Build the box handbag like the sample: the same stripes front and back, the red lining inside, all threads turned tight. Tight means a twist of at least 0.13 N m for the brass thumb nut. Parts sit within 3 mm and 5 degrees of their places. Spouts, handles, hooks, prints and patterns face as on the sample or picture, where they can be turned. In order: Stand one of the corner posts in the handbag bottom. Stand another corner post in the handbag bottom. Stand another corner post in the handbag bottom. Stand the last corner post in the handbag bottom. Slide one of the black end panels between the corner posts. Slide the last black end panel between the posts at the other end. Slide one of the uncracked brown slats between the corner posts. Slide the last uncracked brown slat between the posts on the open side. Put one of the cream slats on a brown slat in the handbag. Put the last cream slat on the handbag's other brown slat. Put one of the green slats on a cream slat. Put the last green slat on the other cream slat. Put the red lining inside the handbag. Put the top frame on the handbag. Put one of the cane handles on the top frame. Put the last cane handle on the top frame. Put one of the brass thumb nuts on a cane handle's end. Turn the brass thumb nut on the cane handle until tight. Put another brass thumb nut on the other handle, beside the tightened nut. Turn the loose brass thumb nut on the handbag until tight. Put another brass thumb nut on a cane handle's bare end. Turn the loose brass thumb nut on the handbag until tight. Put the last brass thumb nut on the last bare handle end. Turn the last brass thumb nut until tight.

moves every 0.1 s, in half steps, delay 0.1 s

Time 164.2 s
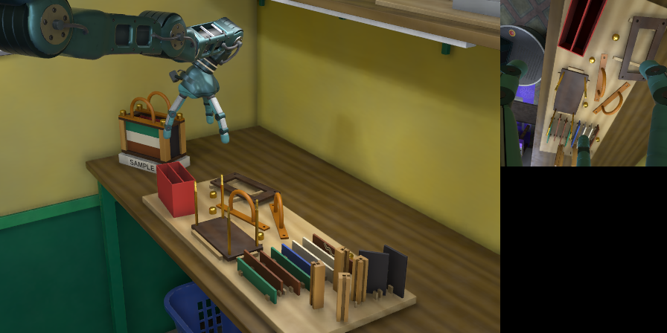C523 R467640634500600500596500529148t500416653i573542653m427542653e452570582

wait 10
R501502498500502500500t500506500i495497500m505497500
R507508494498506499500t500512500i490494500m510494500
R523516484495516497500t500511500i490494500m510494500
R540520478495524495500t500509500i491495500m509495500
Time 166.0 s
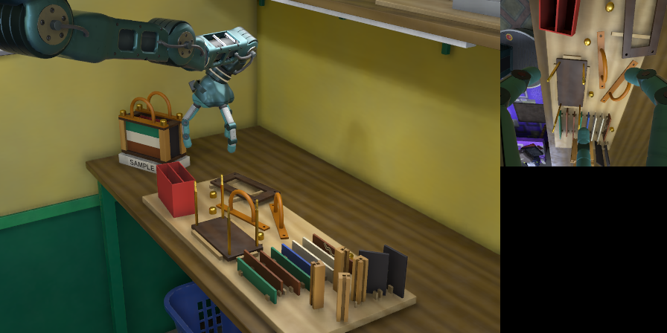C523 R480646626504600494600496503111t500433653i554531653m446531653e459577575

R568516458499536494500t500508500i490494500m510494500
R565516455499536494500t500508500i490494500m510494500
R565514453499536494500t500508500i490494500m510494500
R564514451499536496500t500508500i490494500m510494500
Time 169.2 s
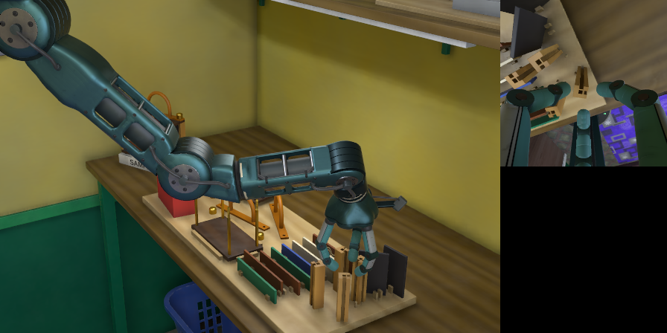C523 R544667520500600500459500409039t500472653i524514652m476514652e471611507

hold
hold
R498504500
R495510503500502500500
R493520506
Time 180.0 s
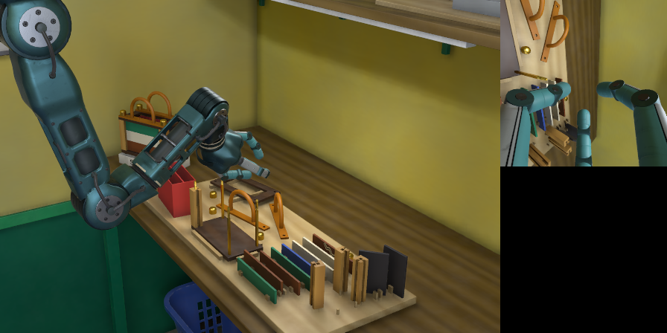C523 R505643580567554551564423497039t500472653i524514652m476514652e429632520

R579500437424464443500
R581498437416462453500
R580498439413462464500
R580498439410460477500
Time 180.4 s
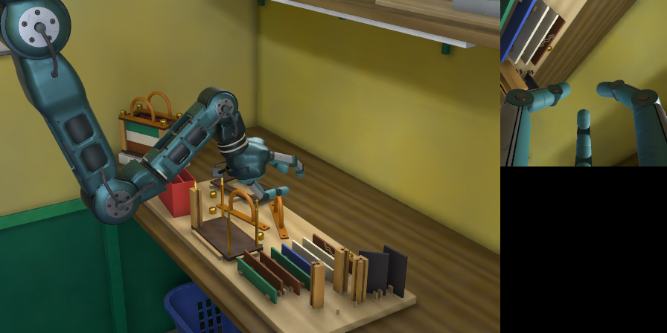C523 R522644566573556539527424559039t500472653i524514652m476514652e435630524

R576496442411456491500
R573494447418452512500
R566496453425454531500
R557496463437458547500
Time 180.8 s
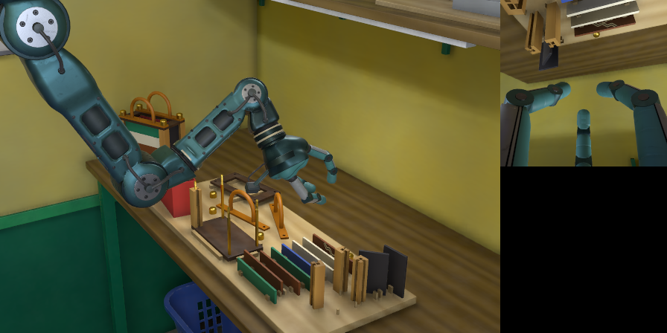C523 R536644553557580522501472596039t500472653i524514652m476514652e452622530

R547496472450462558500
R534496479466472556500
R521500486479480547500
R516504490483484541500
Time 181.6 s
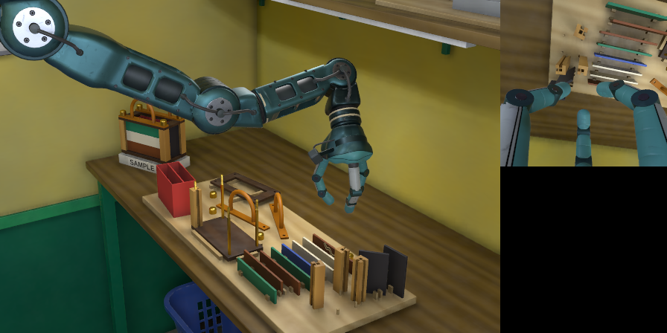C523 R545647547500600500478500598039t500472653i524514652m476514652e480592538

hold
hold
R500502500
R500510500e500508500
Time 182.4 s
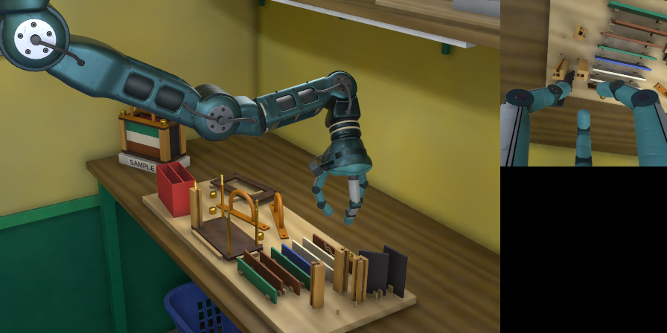C523 R545655547500600500478500598039t500472653i524514652m476514652e480599538

R500546500e500540500
R500540500e500540500
R500538500e500540500
R500536500e500540500
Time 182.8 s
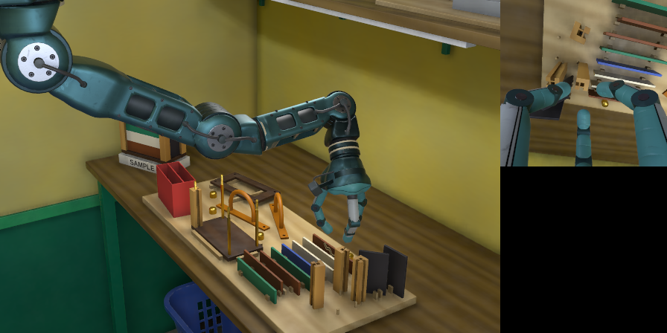C523 R545665547500600500478500598039t500472653i524514652m476514652e480608538

R500526500e500540500
hold
hold
hold
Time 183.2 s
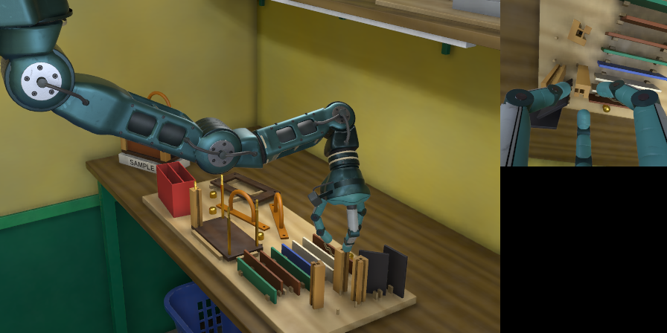C523 R545668547500600500478500598039t500472653i524514652m476514652e480613538

R500502498
hold
R500502500
R500506500
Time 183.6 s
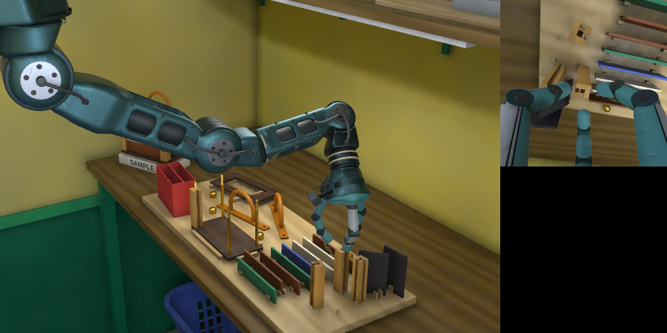C523 R545668547500600500478500598039t500472653i524514652m476514652e480613538

R500512498500502500500
R498522499
R500528498
R500534500
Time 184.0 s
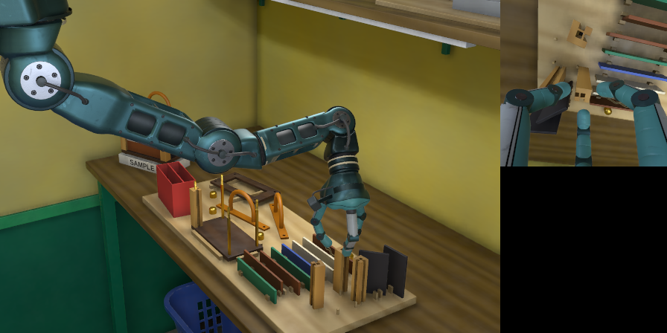C523 R544672546500600500479500598039t500472653i524514652m476514652e480613538

R500530500t500504500i497498500m503498500
R500520500t500505500i496498500m504498500
R500512500t500505500i496498500m504498500
Rt500505500i496498500m504497500
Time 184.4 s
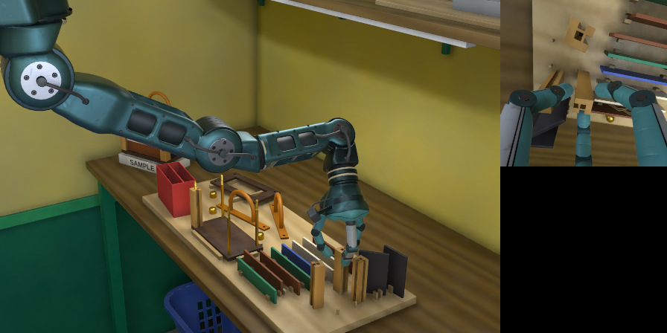C523 R544677546500600500479500598031t500477652i521512652m479512652e480612538

Rt500505500i496498500m504497500
Rt500505500i496498500m504497500
Rt500505500i496498500m505497500
Rt500502499i497498499m503498499
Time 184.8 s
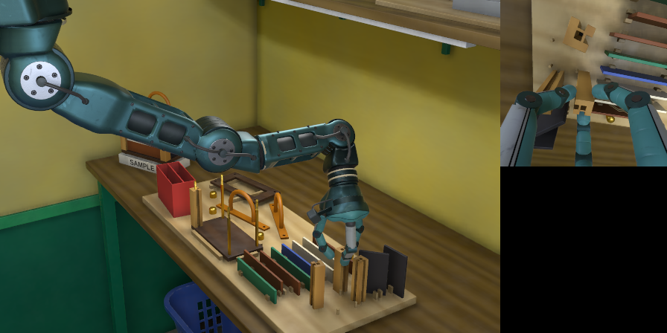C523 R545677546500600500479500598024t500481653i518511653m482510653e480612538

Rt500505497i493496496m507496496
Rt500508495i488493493m511494493
Rm511494494
R500498500i489494495
R500488500e500488500
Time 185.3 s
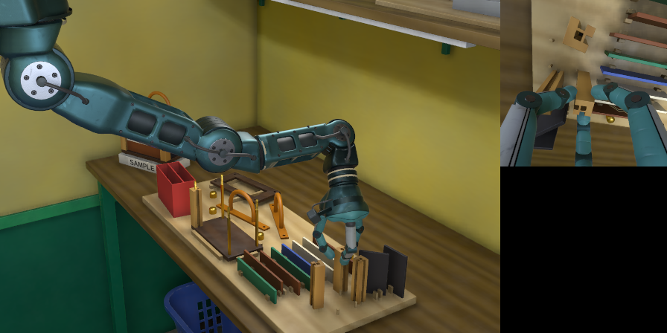C523 R544677546500600500479500598022t500482652i518510652m483510652e480612538

R500472500e500470500
R500456500e500458500
R500446500e500456500
R498448500e500458500
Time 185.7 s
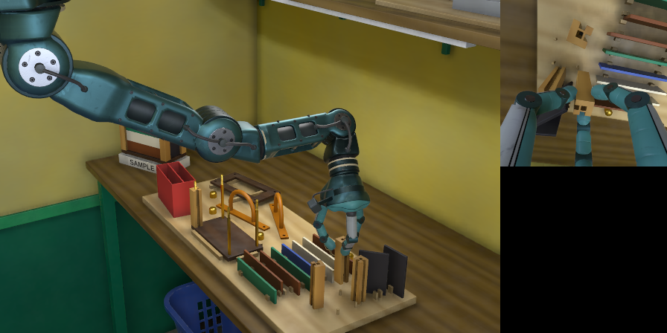C523 R545668546500600500479500598022t500482652i518510652m483510652e480605538

R500452500e500458500
R500458500e500458500
R500460500e500458500
R500468500e500456500
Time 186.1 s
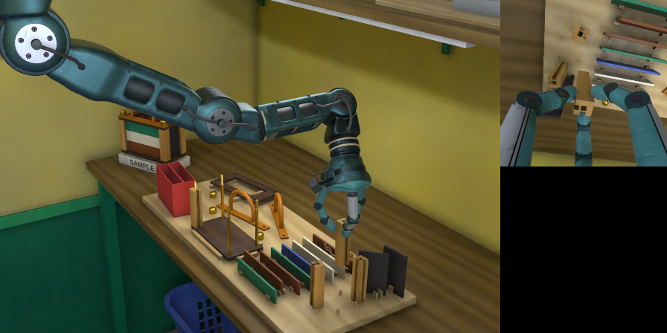C523 R545659546500600500479500598022t500482652i518510652m483510652e480596538

R500484498e502468500
Re500488500
R500500500
hold
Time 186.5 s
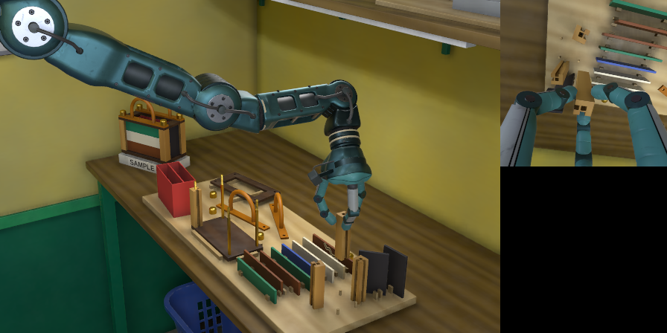C523 R544657546500600500479500598022t500482652i518510652m483510652e480592538

hold
R493486504500494500500
R484468508500488500500
R469450516500478500500
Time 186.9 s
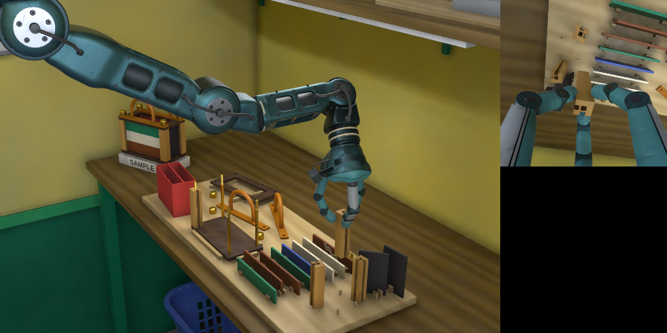C523 R543654547500600500475500597022t500482652i518510652m483510652e478596538

R456434523500468500500
R444428531500458500500
R433426535500450500500
R421442540499442502500
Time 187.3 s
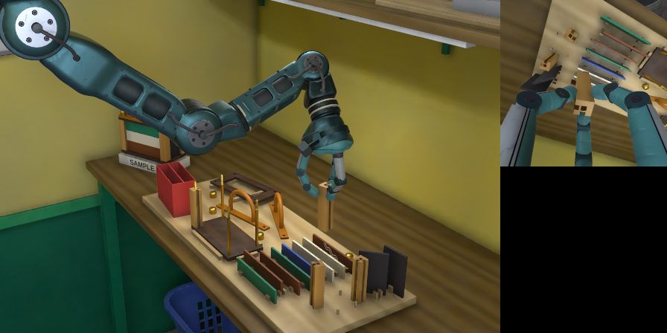C523 R532639553501600501448500585022t500482652i518510652m483510652e468606539

R412468545499434502500
R407488550500430502500
R407496550500430500500
R409498547500432500500
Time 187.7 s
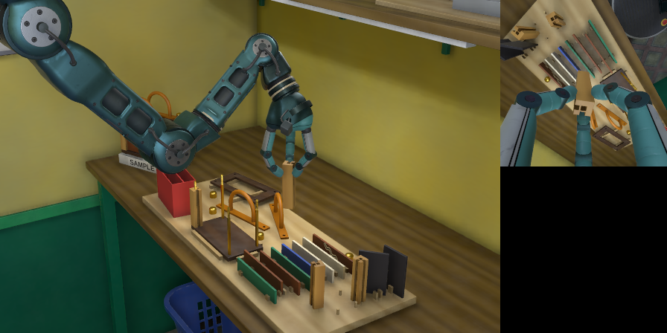C523 R512635563500600500413500550022t500482652i518510652m483510652e454617541

R409500547500432502500
R411500549500432502500
R413500546500434502500
R427504539500444502500
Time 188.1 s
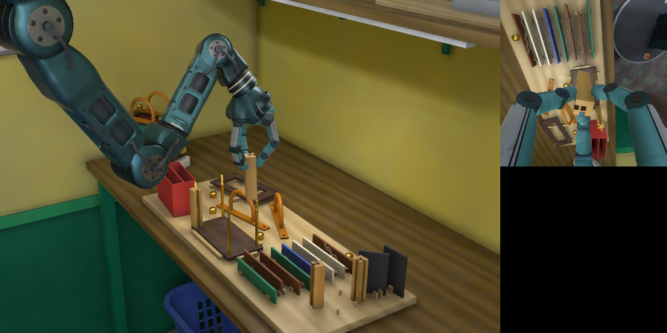C523 R493634574500600500400500501022t500482652i518510652m483510652e442623541

R447510528500460502500
R471516515500478502500
R489520507
R498516500
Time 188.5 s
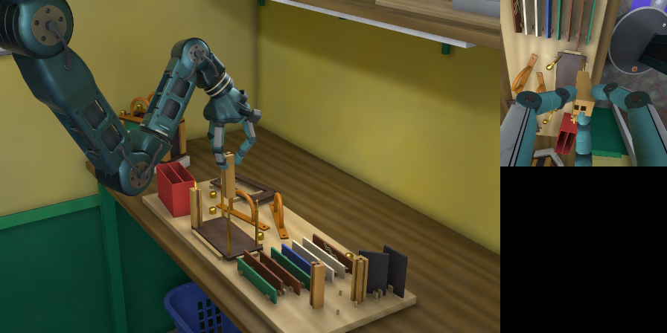C523 R485638578500600499402500482022t500482652i518510652m483510652e437626539

hold
hold
Rt500507498i489493494m511495495
R502502501500498500500m511495495
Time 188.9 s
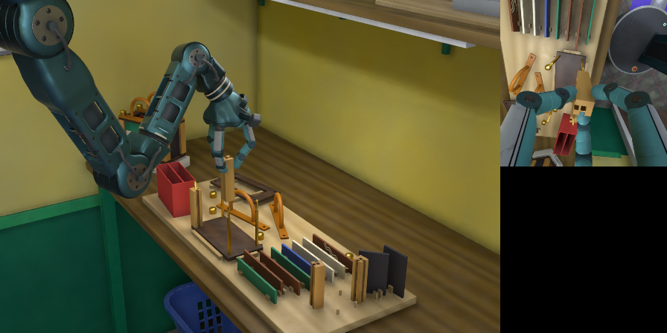C523 R485638578499600500402499482022t500482652i518510652m484510652e437626538

R502508501499496502500m510495495
R502510501497496503500t500507497m510495495
R502510500m511495495
R500510500m511495495
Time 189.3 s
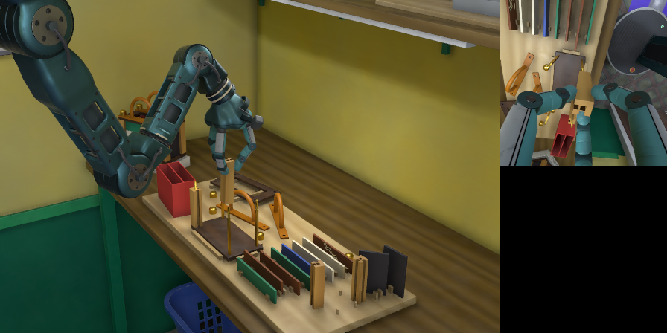C523 R486640578498600498402498479022t500482652i517510652m483510652e437626538

R498510500m511496495
R500510500m510496495
R500510500m510496495
R500512500m511496495
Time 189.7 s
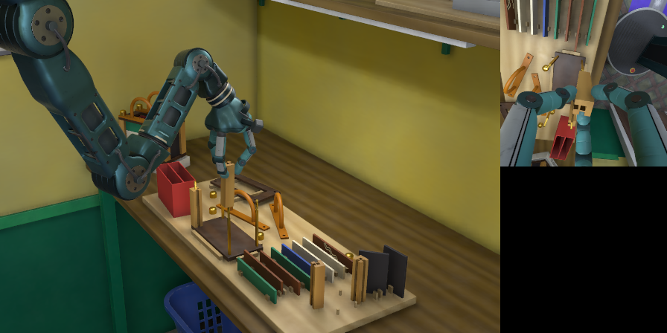C523 R486643578498600498402498480022t500482652i517510652m483510652e436627537

R500512500m511496496
R500510500m511496496
R500500500m510496496
Rm511496495
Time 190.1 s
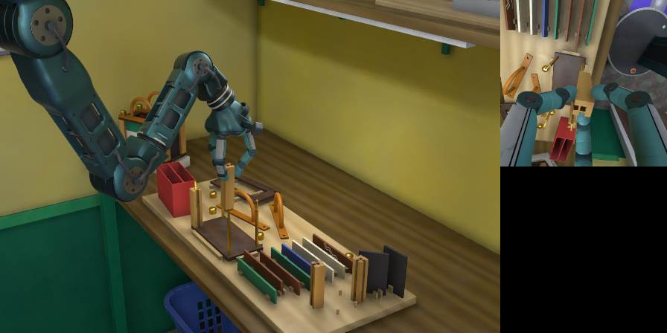C523 R485643578498600498402498479022t500482652i517510652m483510652e436627537

Rm511496495
Rm511496495
Rm511496495
Rm511496495
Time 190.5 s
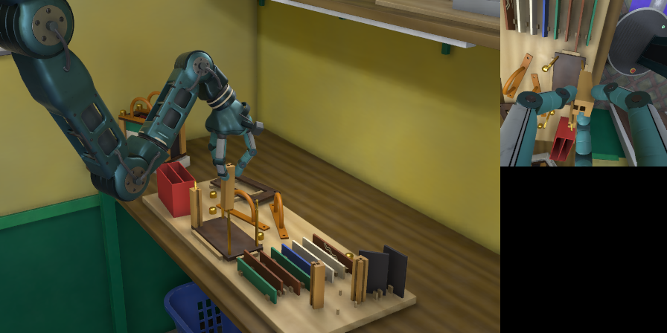C523 R486643578498600498402498480022t500482652i517510652m483510652e436627537

R500500500m511496495
R500496500m511496495
R500494500m511496495
R500492500m511496495
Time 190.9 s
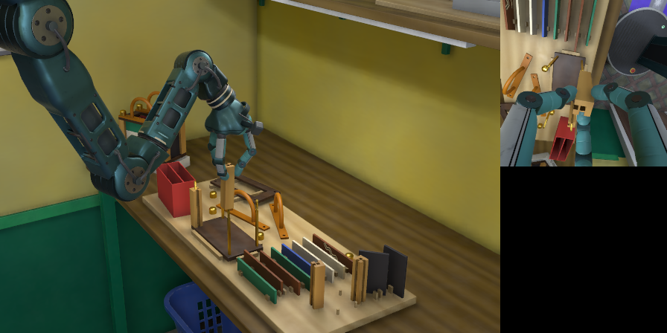C523 R486643578498600498402498480022t500482652i517510652m483510652e436627537

Rm511496495
R500496498503500497500m511496495
R498498499505500495500m511496495
R498500499505500495500m511496495
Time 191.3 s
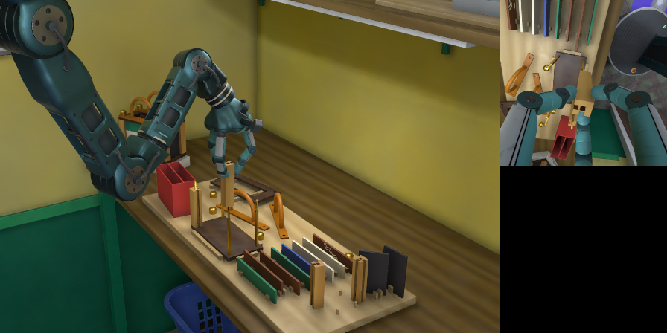C523 R485642578500600500402500480022t500482652i517510652m483510652e435627536

R498500499505500495500m511496495
Rm511496495
Rm511496495
Rm511496495
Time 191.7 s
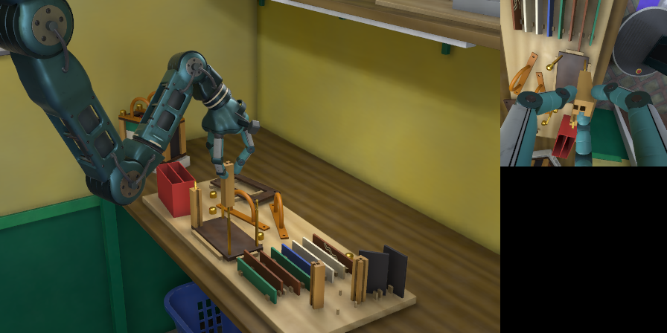C523 R485642578502600502402503480022t500482652i518510652m483510652e434628535

Ri490493495m511496495
R500502500m511496495
R500506500498500500500m511496495
R502510500m511496495
R502512501m511496495
R500512500m511496495
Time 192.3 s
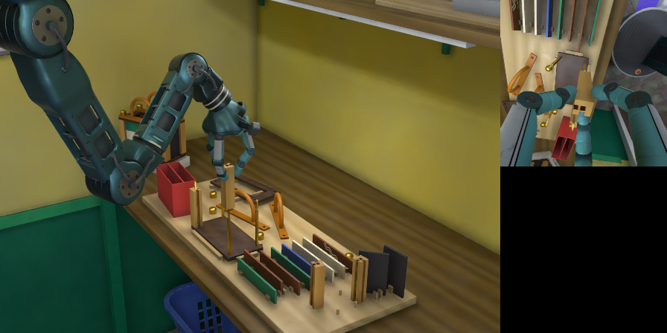C523 R485644578502600501402502480022t500482652i518510652m483510652e433628535

R500512500m511496495
R500510500m511496495
Rm511496495
Rm511496495
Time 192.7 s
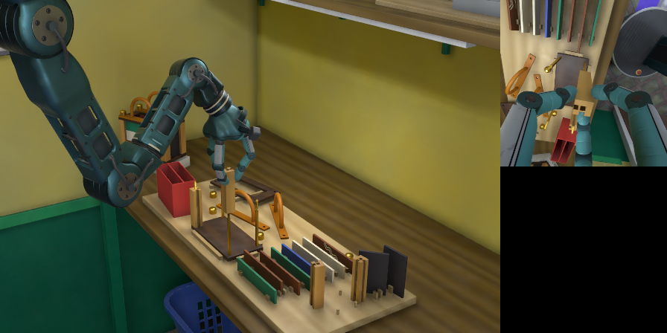C523 R485646578502600501402502480022t500482652i518510652m483510652e433629534

Rm511496495
Rm511496495
R500502500m511496495
R500506500m511496495
R500516500m511496495
R500532498m511496495
R500548498m511496495
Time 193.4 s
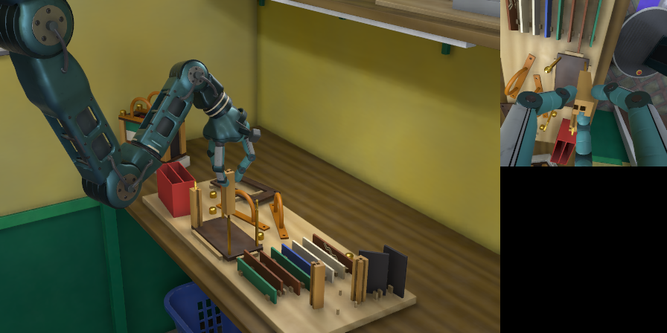C523 R485648578502600501402502480022t500482652i518510652m483510652e431629532

R500560500500498500500m511496495
R500566500m511496495
R500568500500500500500m511496495
R500564500m511497495
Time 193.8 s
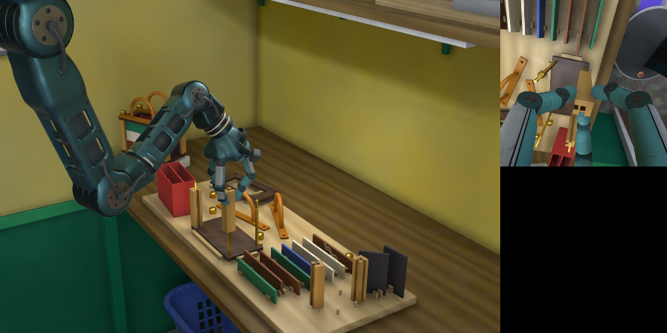C523 R485661578502600501402502479022t500482652i518510652m483510652e427631528

R498558500m511497495
R498546500m511497495
R500528500m511497495
R500512500t500505498i494496497m507498497
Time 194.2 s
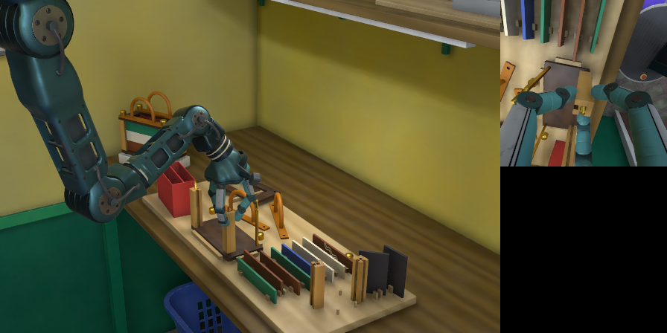C523 R485673578502600501402502479022t500482652i518510652m483510652e425632525

R500504500t500501500i499499500m501500500
R500502500t500499500i501500500m499500500
Rt500498500i501501500m499501500
Rt500498500i501501500m498501500
Rt500497500i502501500m498501500
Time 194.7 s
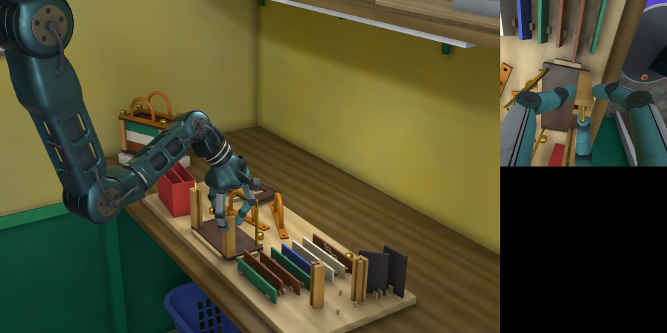C523 R485674578502600501402502479027t500479652i520511652m481511652e425632525

Ri502501500m498501500
Rt500497500m498501500
R500494500t500497500
R500482500
R503460497t500496500i503502500m496502500
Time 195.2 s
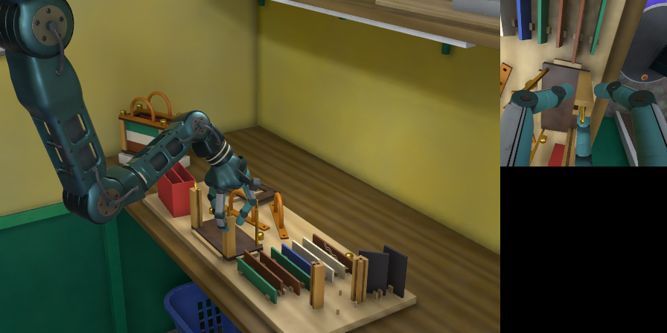C523 R485673578502600501402502479032t500476653i521512652m479512652e425632525

R508432492500502500500
R521424478500506502500
R543444458499510502500
R563470439499516502500
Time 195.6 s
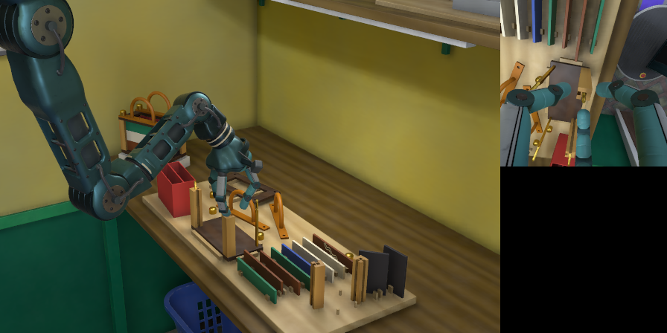C523 R489660575502600502402502482039t500472653i524514652m476514652e430631528

R573488428498520500500
R576498423498520500500
R578500423500520500500
R578500423500520500500
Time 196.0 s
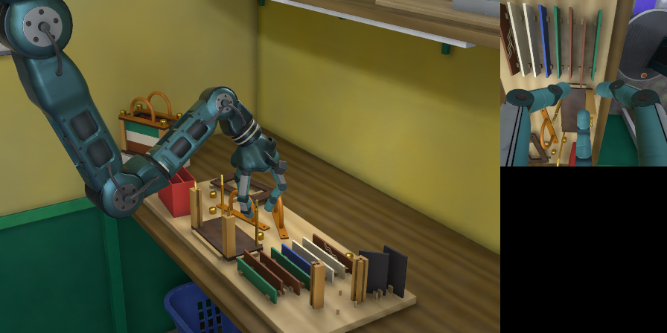C523 R504657559500600501400501496039t500472653i524514652m476514652e438629525

R578500423498520500500
R578502425498520500500
R576506425500520500500
R567520432500518498500
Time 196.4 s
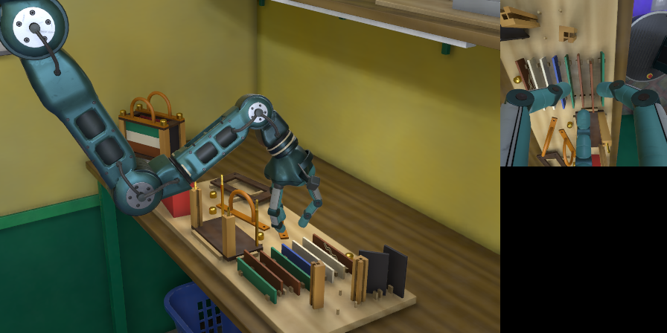C523 R521658543499600500401499511039t500472653i524514652m476514652e448626522

R554540445498514499500
R534550465498510500500
R517540484
R503526497
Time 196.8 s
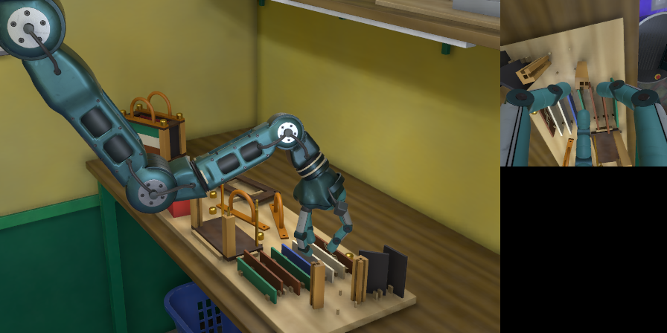C523 R531666532499600500402499520039t500472653i524514652m476514652e452624520

hold
R498502500500500498500
hold
hold
